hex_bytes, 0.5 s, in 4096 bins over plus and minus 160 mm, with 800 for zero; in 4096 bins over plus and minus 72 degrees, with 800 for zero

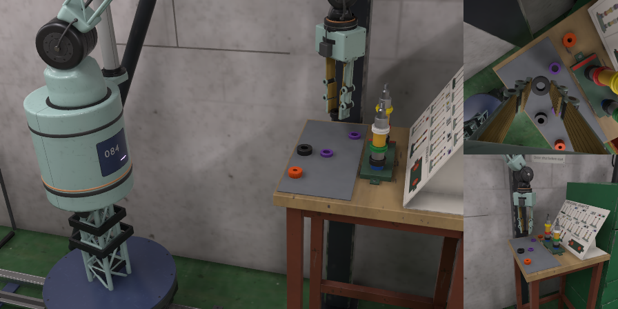R 272 695 1477, 1 100 0, 53 0 -85, 43. Base. Camera 1653, -3 49 87, 100 5 0

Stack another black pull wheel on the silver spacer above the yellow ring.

8BFA7B31F800800800CA0800800800
